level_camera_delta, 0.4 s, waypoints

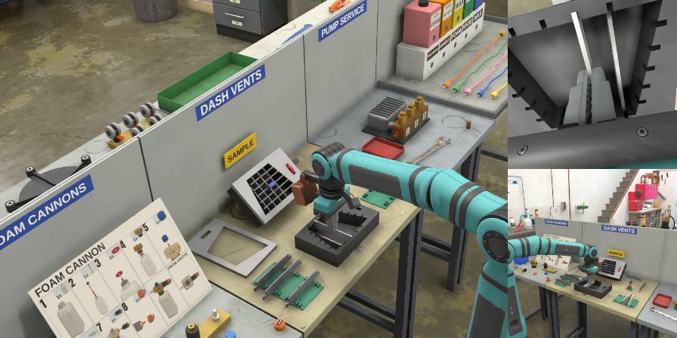R 123 1183 1372, 0 100 0, -63 0 -78, 2. Camera 1234, -5 58 82, 100 8 0

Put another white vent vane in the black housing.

R500512500500500500498
